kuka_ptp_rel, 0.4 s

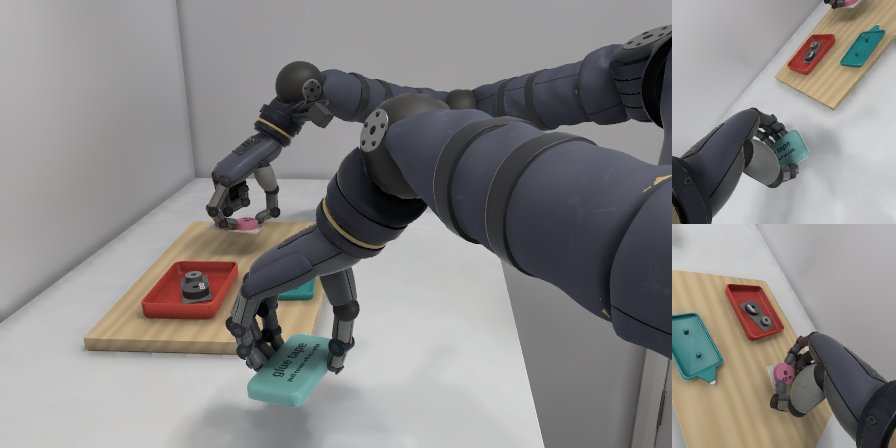R joints 64 48 -53 88 69 -69 4, 635 -259 61, 1 0 -100, 89 46 0, 16, tips 17 25 107, 18 67 107, 6 44 63, -10 41 57, -21 41 52. L joints 89 48 -88 115 64 -65 47, 533 124 79, -1 0 -100, -91 42 1, 44, tips 15 -18 124, 21 -77 125, 4 -77 125, -13 -77 122, -28 -72 109. Torso joints 569. Base. Camera 501 610 372, 0 -94 -34, -100 1 -3

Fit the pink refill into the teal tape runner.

R: PTP_REL {A1 -0.69, A2 -1.54, A3 -1.94, A4 9.37, A5 -13.93, A6 -6.29, A7 26.02}
R: GRIP(0.6)
R: SET_ring({ring_x 0.4, ring_y 1.7, ring_z -0.4})
R: SET_little({little_x -0.5, little_y 0.8, little_z -1.1})
L: GRIP(29.5)
L: SET_thumb({thumb_x 1.2, thumb_y 0.1, thumb_z 0.9})
